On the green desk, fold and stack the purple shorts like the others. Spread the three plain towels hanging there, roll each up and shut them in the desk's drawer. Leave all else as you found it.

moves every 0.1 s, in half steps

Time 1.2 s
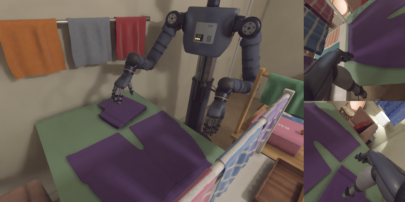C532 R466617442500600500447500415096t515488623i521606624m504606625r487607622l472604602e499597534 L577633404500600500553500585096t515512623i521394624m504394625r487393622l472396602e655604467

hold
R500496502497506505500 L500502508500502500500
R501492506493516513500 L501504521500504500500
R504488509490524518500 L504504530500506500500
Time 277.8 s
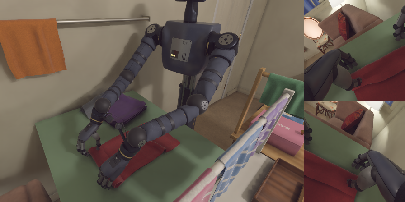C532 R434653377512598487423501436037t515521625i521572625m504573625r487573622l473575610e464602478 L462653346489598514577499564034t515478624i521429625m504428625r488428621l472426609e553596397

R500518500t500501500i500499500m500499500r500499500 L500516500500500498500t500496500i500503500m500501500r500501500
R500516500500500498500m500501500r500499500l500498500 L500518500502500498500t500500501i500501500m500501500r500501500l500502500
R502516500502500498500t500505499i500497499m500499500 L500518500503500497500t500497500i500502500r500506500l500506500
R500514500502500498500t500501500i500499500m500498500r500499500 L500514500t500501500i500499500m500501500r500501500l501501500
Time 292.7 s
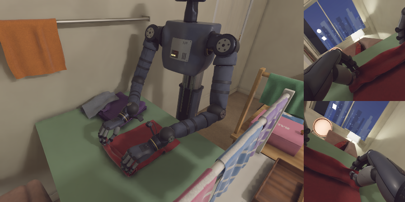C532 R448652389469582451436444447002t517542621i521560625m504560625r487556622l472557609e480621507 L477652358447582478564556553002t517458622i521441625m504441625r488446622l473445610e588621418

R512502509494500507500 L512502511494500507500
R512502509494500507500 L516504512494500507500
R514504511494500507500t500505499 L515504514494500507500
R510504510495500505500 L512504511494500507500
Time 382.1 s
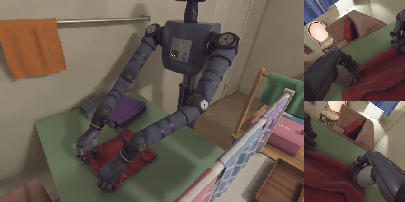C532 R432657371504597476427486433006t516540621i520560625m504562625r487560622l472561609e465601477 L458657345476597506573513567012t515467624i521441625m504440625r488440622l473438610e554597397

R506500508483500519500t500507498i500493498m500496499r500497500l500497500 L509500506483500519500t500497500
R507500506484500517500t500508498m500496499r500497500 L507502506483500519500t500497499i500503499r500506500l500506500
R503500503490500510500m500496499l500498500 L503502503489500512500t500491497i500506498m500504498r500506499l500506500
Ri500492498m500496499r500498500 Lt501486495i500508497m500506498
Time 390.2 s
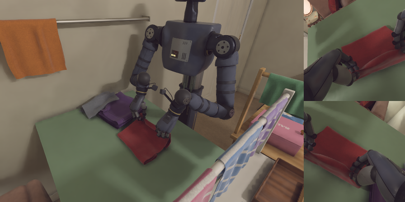C532 R492641427533594503429527434002t516540623i521558625m504557625r487552622l472553609e476621515 L518642400505594533571473566001t516461623i521445624m505445624r488448621l472447610e602623423

R520542519508500492500t501513495 L520542519508500492500
R517540516508500492500 L517538516508500492500
R510524510 L510524510
hold
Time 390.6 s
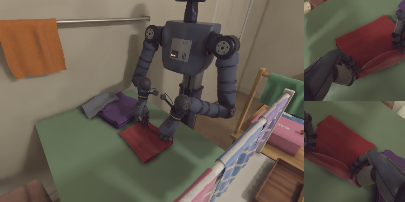C532 R496649431538592507431534436002t516540623i521558625m504557625r487552622l472553609e478622519 L522649403510592538569466564001t516461623i521445624m505445624r488448621l472447610e605623426

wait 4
R498500500
hold
hold
hold
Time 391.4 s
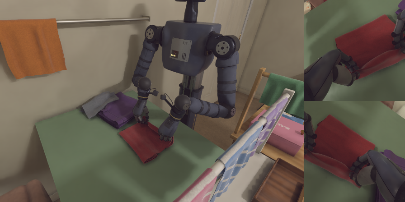C532 R496649431538592507431534436002t516540623i521558625m504557625r487552622l472553609e478622519 L522649403510592538569466564001t516461623i521445624m505445624r488448621l472447610e605623426

R502508500 L502508500
R503514503 L503514503t501487496i499508498
R503510503500502500500t500509497i500493498m500497499r500501500l500502500 L503510503500502500500t500491497i499505498m500501499r500499500l500498500
Rt499499500i500500499m500502500r500506500l500506500 L502502500t499500500i500498500m499496501r500493500l499493500
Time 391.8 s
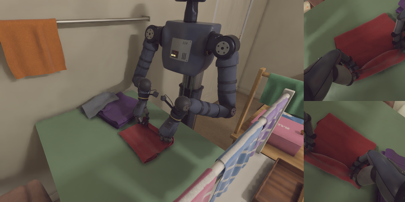C532 R496651431538592507431534436002t516540623i521558625m504557625r487553622l472554609e479623519 L522651404510592538569466564001t516461623i521445625m505445624r488448621l472446610e606623426

R502498500498504502500t499493501i500504500m500505501r501508500l502506500 L502498498500504502500t499506501i500494501m499493501r500492500l500493500
R502496498t499492501r501508500l499508500 L502498498498504502500t499507501i500494501r500491500l499492500
R502496498498504502500t499488500i500508500m500508500r500509500l500510500 L502496498498502502500t500511501i500491500m500493500r500491500l501491500
R500496498t500494500i500504500m500504500r500505500l500506500 L502496498498504502500t500505500i500496500m500497500r500495500l501495500
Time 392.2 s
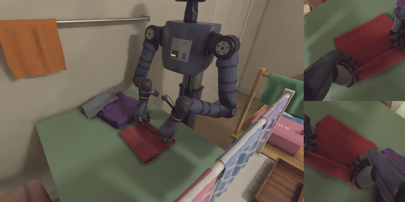C532 R497651431537593505428532438016t515531624i521563625m504562625r488562622l472564609e480623520 L523651403510593536571468562016t515469624i521438625m504438625r488438621l472436610e607623426

R502496500500502502500t500493500i500507500m500507500r500507500l501508500 L502494498500504502500t500507500i500493500m500493500r500492500l501492499
R500492498498504502500i500504500m500504500l500505500 L500494500499502504500t500503500i500497500m500497500r500496500l500496500
R499488494495504505500t500495500i500505500m500505500r500506500l500506500e494498499 L495490497496502507500t500506500i500495500m500494500r500494500l500494500
R496484491490502508500m500503500l500504500 L489484493493500511500t500503500m500497500r500497500
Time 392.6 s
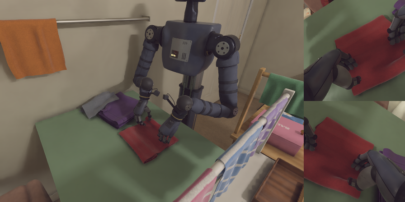C532 R497649430535594502426529439030t515524624i521569625m504569625r488570622l472572609e480623519 L522649403508593535574471561028t515475624i521432625m504432625r488431621l472429610e608623426

R491480486488500509500t500496500i500504500m500504500r500504500l500504500 L478478489493498513500t500505500i500495500m500495500r500496500l500495500
R484478480488500509500t500496500i500504500m500504500r500504500l500504500 L471476485493500513500r500497500
R479480477488500509500t500496500i500504500m500504500r500504500l500504500 L466480480491500514500t500505500i500496500m500496500r500496500l500496500
R473486473490500510500t500497500i500503500m500503500r500503500 L465488475491498514500i500497500m500497500r500497500l500497500
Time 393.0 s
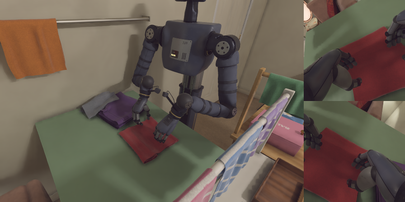C532 R493645426529596493425518437039t515520624i521574625m504574625r488575622l472577609e478622519 L516645399498596529576482563038t515480624i521426625m504427625r488426621l472424610e606623425

R462496467489500512500 L458496468493500513500
R454506461489500512500t500498500i500502500m500502500r500501500l500502500 L450506458491500512500t500502500i500498500m500498500r500498500l500498500
R443514452490500510500i500501500r500501500 L443514452491500512500
R438518449490502510500t500498500i500501500r500501500 L441518452489500512500t500502500i500498500m500498500r500498500l500498500
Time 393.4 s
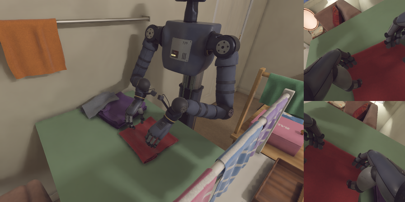C532 R483645416520597485424506436044t514518624i521577625m504577625r488577622l472579609e475621516 L505646390489597523577494564044t515482624i521424625m504424625r488423621l472421610e600623422

R448520457491502512500r500501500e483492486 L450520458489498512500i500499500
R466520470491500512500 L464520469491500510500
R483520486492500508500 L481520483494500509500
R495520497 L493520494495500505500t501500500m500501500l500501500
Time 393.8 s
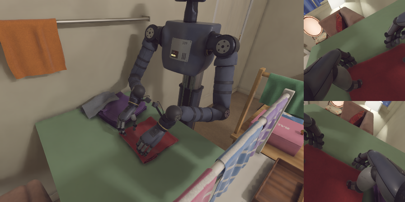C532 R474650409513597479423496436045t514516624i521577625m504577625r488578622l472579609e473620514 L496650383482597517577503564046t514484624i521423625m504422625r487422621l472420610e595623421

R500520500498500502500 L498520500497500503500
R500520500497500503500 L498520500497498503500
R500522500 L500524500
R500522500498500502500 L500522500498500502500
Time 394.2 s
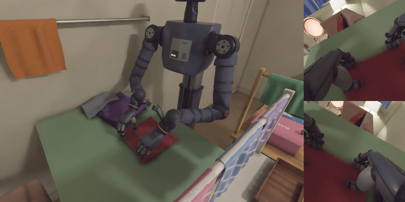C532 R474655409511597478423494436045t514516624i521577625m504577625r488578622l472579609e474620515 L496655383480597515576506564046t515484624i521423625m504423625r487422621l472421610e596624423

L500512500
R502506502
Lr500501500
Rt501500500 Lm501499500
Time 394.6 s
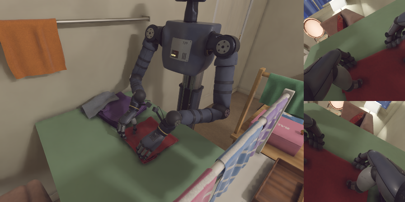C532 R474656409510597476424493436045t514517624i521577625m504576625r488578622l472579609e474621516 L495656383479597514577507564045t515483624i521423625m504423625r488422621l472421610e597624424

Rr500497500l500498500 Lm501500500r500503500l500502500
R498504500t501507500i500497500m500499500r500494500l500494500 Lt500494500i500504500m500502500r500506500l500506500
R498506500t501513499i500494500m500498500 L500504500t500487498i500507499m500504499
Rt501518497i499491499m500496500r500495500 Lt501482497i500509499m500505499r500505500
